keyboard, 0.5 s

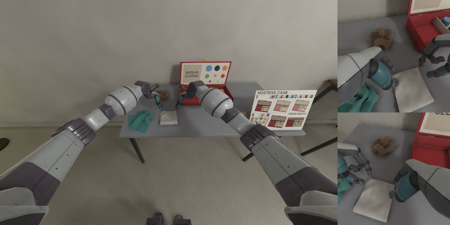R 69 664 655, -43 83 -36, 0 40 92, 12, tips 21 35 153, 23 81 155, 9 54 93. L -60 670 665, 45 82 -36, 1 -41 -91, 13, tips 22 -34 153, 23 -82 155, 9 -55 93. Base. Head 0 48. Camera 732, 0 74 67, 100 0 0

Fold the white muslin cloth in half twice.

R> d3 r25 s2 L> a3 r24 s1
